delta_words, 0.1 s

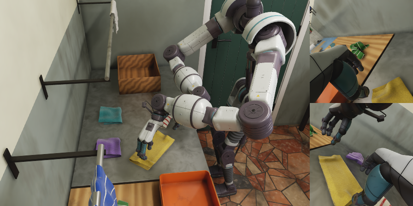R 62 1007 1121, -35 93 -10, -93 -36 -12, 74, tips 21 11 153, 30 105 154, 6 105 155. L -51 982 908, -4 99 -9, 45 10 89, 50, tips 22 -23 153, 30 -93 155, 6 -93 155. Base. Camera 1913, 0 60 80, 100 1 0

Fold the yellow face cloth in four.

R left 6 up 11 away 9 tipaway 2 ccw 7 tipright 4 open 2t500499500i500501500m500501500 L right 13 up 21 near 11 tipaway 1 cw 4 tipright 1 open 1t500501500i500500499m500500499 B500500500
